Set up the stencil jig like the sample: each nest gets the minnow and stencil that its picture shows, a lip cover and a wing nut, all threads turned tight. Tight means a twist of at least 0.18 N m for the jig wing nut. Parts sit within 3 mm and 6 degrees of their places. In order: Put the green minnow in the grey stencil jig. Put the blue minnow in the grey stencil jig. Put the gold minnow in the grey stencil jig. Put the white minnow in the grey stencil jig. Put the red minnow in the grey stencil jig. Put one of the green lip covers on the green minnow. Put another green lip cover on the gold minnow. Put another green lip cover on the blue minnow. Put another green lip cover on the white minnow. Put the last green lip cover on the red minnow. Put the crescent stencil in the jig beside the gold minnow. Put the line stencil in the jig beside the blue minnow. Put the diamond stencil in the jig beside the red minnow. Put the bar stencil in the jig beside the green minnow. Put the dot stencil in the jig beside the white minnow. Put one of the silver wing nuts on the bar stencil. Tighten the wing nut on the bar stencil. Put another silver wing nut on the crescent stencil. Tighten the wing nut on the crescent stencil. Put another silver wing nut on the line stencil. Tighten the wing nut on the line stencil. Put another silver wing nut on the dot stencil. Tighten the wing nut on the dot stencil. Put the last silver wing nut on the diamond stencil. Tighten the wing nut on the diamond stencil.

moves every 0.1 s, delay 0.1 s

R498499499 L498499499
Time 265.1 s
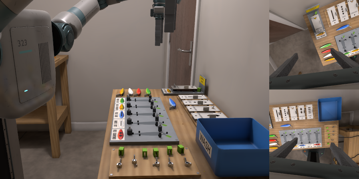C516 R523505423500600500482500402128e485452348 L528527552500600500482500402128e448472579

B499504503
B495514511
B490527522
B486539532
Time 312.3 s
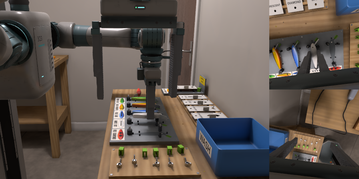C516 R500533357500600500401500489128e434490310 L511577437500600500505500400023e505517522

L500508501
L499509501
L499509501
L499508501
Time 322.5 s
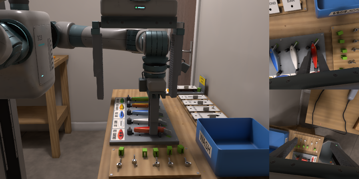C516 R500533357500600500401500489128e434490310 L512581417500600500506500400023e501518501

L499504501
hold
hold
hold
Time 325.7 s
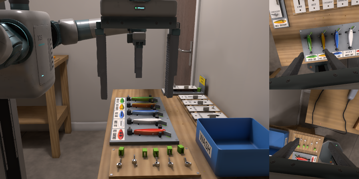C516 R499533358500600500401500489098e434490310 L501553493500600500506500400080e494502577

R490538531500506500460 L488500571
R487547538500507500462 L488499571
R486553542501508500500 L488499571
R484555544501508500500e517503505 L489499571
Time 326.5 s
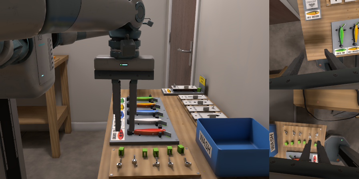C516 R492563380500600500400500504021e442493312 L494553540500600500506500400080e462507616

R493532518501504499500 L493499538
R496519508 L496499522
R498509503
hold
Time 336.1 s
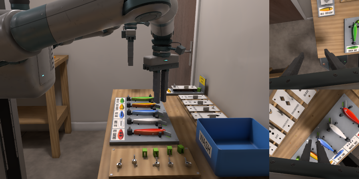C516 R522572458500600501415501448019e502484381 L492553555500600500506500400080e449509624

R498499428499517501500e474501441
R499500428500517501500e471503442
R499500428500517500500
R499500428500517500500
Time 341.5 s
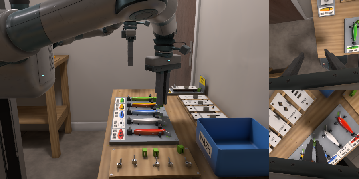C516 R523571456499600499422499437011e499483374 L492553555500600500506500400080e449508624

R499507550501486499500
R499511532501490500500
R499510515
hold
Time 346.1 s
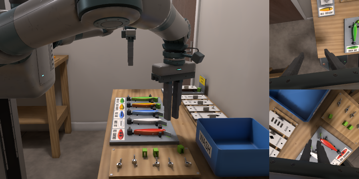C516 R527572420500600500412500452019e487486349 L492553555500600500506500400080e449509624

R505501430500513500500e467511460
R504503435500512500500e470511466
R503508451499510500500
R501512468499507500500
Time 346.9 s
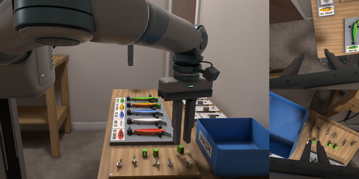C516 R530576391500600500405500469019e472492331 L492553555500600500506500400080e449508624

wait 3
R499499501
hold
R499499501
hold
hold
R500503500500498500500
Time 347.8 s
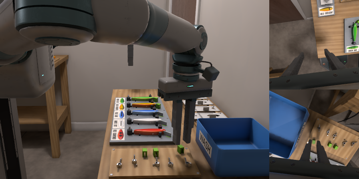C516 R530576391500600500405500469019e472492331 L492553555500600500506500400080e449508624

R500507500500497500500
R500510500500497500500
R499511500
R499510500
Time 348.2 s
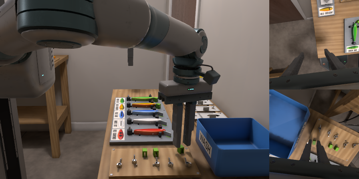C516 R530578391500600500406500467019e472493331 L492553555500600500506500400080e449508624

R498508500
R499505500
R499503500
hold
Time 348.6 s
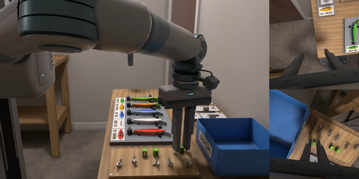C516 R530581391500600500406500466019e473494331 L492553555500600500506500400080e449508624

hold
R499499500500500500494
hold
hold
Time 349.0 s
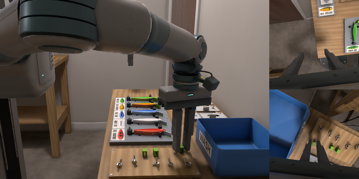C516 R530582391500600500406500466013e473494331 L492553555500600500506500400080e449508624

R499499500500500499495
hold
hold
hold
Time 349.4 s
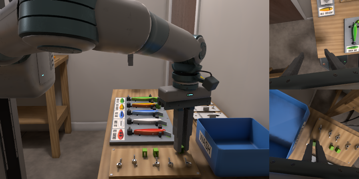C516 R530582391500600500406500466011e473494331 L492553555500600500506500400080e449508624

R499499500500500500496
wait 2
R499492500
R499484501
R498474510500497500500
R497469522500493500500e508483512
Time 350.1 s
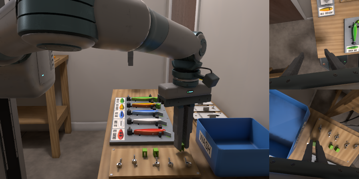C516 R530579392500600500406500466011e472494331 L492553555500600500506500400080e449508624

R495475540500489500500e518481523
R493484554500487501500
R492494563500486501500
R492497566500485500500
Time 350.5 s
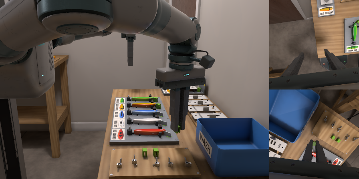C516 R528571405500600500411500455011e477488337 L492553555500600500506500400080e449509624

R492499567501485500500e533493544
R491499567501485500500
R491499567501485500500
R491500567501485500500
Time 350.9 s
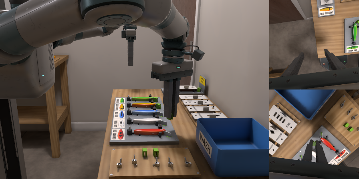C516 R526571427500600499420500440011e488485351 L492553555500600500506500400080e449509624

R491501564501486500500e528498552
R492503559501487500500
R494508543501490500500
R496512526500493500500
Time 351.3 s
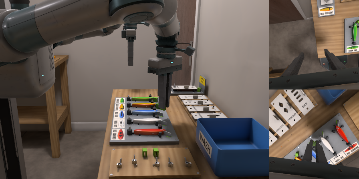C516 R523572448500600500430499428011e497484368 L492553555500600500506500400080e449508624

R498510511
R498505504
hold
R499499500501500499500
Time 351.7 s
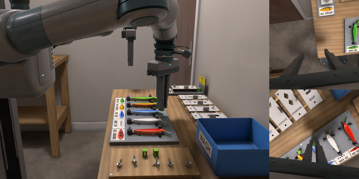C516 R523575453499600499433499425011e500486374 L492553555500600500506500400080e449508624

R499499499
hold
hold
R499502499
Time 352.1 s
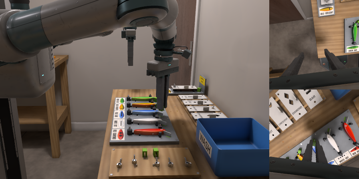C516 R523575453500600500433500425011e500486373 L492553555500600500506500400080e449508624

R499505500
R499508500
R499509499
R499509499
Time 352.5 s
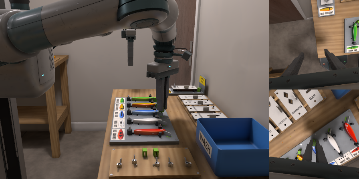C516 R523577453500600500433500425011e500487374 L492553555500600500506500400080e449508624

R499511499
R499513499
R499514498
hold
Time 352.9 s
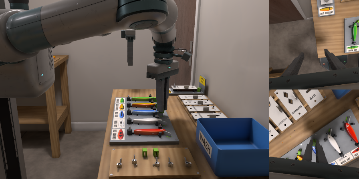C516 R523577453501600500433501425012e500488374 L491553555500600500506500400080e449508624

R498513498500500501504
hold
hold
hold
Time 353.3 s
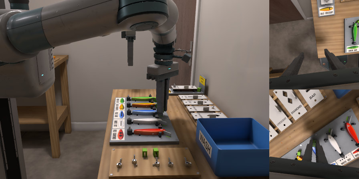C516 R523578453500600500433501425011e501488374 L492553555500600500506500400080e449509624

hold
R498504498
R498499498
R498493498
R498488498
R498488499
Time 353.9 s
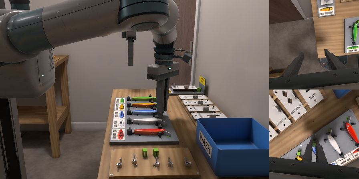C516 R523578453500600500433500425011e500488374 L492553555500600500506500400080e449509624

hold
R499496500
hold
R500499499
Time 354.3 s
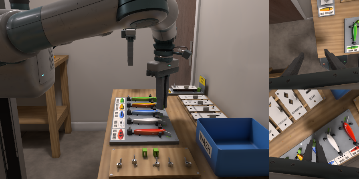C516 R523575453500600500433500425011e500487373 L492553555500600500506500400080e449508624

hold
hold
hold
R499500498
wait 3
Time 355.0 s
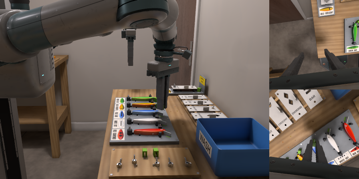C516 R523575453500600500433500425011e500487373 L492553555500600500506500400080e449508624

R499499499
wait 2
R498502500e501499504
R498504500
R497507500
R498508499
R499509499
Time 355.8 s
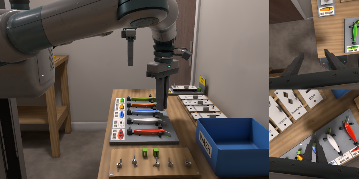C516 R523576453500600500433500425011e500486374 L492553555500600500506500400080e449508624

R499509499
R499508499
R499506499
hold
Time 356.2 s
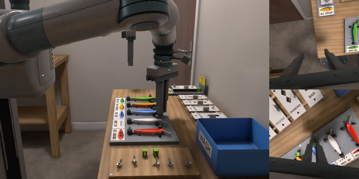C516 R522580453500600500433500425011e501488374 L492553555500600500506500400080e449508624

hold
hold
hold
R499499499500500500510
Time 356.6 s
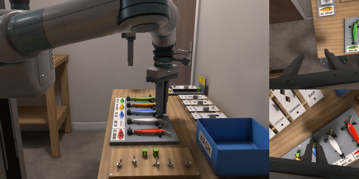C516 R522581453500600500433500425011e501489374 L492553555500600500506500400080e449508624

R499499499500500500508
hold
hold
hold
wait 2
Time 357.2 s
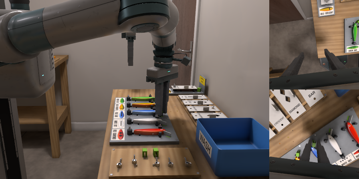C516 R522581453500600500433500425019e501489374 L492553555500600500506500400080e449508624

hold
R499500499500500499494
hold
R499499499500500500495
hold
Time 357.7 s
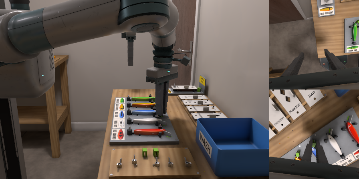C516 R522581453500600500433500425011e501489374 L492553555500600500506500400080e449508624

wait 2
R499499499500500500496
R500499498
R501498497
R502499496
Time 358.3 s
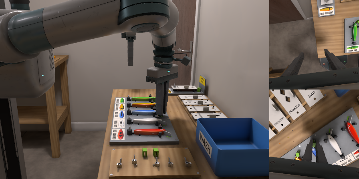C516 R523581453500600500433500425011e501489374 L492553555500600500506500400080e449508624

R502499496
R501500497
hold
hold
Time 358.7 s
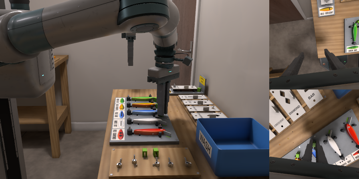C516 R523581452500600500433500425011e501489373 L492553555500600500506500400080e449508624

R499500500
hold
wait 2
R499499499500500500510
R499499499500500500508
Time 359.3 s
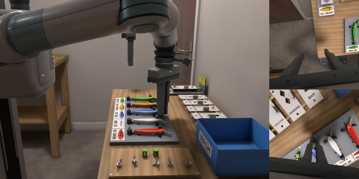C516 R523581452500600500433500425011e501489374 L492553555500600500506500400080e449508624

hold
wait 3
R499492499
R499484496
R497477485500505499500
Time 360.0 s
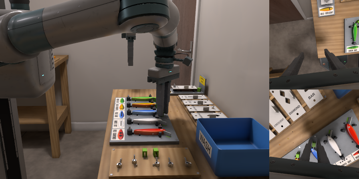C516 R523580452500600500433500425019e501489374 L492553555500600500506500400080e449508624

R494475470500510500497
R491481453500516500500e477489458
R489489440500519500500e471494448
R487496433500521500500e467499444
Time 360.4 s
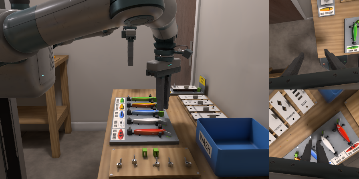C516 R522573444500600500427500432016e496485366 L492553555500600500506500400080e449508624

R486498431500521500500e463502443
R486499431500521500500e461506445
R487499431500521501500e458508446
R487500430500522501500e456510449
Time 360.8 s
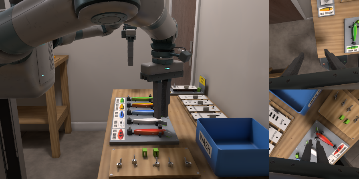C516 R519572422501600500413501451016e484485346 L492553555500600500506500400080e449509624

R487500431500522500500e454510453
R487501433499521500500
R488503439499519500500
R490508454499515501500
